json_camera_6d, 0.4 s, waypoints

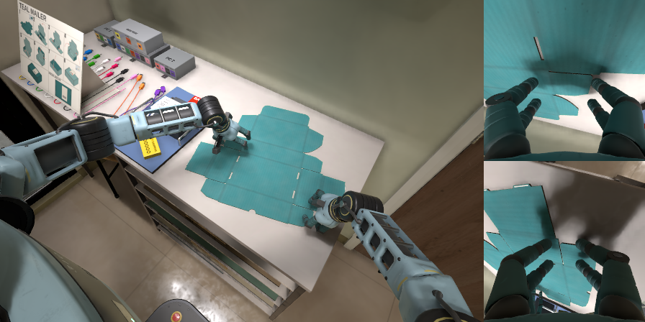R 213 150 767, -18 22 96, -40 87 -27, 33, tips 19 -25 131, 19 24 130, -19 26 131, -19 -26 131. L -25 -76 925, 28 28 92, -91 -22 35, 76, tips 18 46 131, 19 -46 131, -19 -45 131, -19 46 131. Base. Camera 1591, 3 -61 -80
{"right": {"position": [0.213, 0.150, 0.767], "rotation": [0.897, 0.436, 0.070, -0.403, 0.873, -0.273], "gripper": 0.033, "thumb": [0.019, -0.025, 0.131], "index": [0.019, 0.024, 0.130], "middle": [-0.019, 0.026, 0.131], "ring": [-0.019, -0.026, 0.131]}, "left": {"position": [-0.025, -0.076, 0.925], "rotation": [-0.301, 0.935, -0.188, -0.911, -0.224, 0.346], "gripper": 0.076, "thumb": [0.018, 0.046, 0.131], "index": [0.019, -0.046, 0.131], "middle": [-0.019, -0.045, 0.131], "ring": [-0.019, 0.046, 0.131]}, "base": [0.000, 0.000, 0.000]}

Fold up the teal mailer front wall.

{"right": {"position": [0.201, 0.157, 0.763], "rotation": [0.897, 0.437, 0.072, -0.404, 0.873, -0.274], "gripper": 0.036, "thumb": [0.019, -0.026, 0.131], "index": [0.019, 0.027, 0.132], "middle": [-0.019, 0.026, 0.131], "ring": [-0.019, -0.026, 0.131]}, "left": {"position": [-0.029, -0.064, 0.918], "rotation": [-0.299, 0.935, -0.190, -0.911, -0.220, 0.348], "gripper": 0.075, "thumb": [0.018, 0.046, 0.131], "index": [0.019, -0.046, 0.131], "middle": [-0.019, -0.046, 0.131], "ring": [-0.019, 0.046, 0.131]}, "base": [0.000, 0.000, 0.000]}
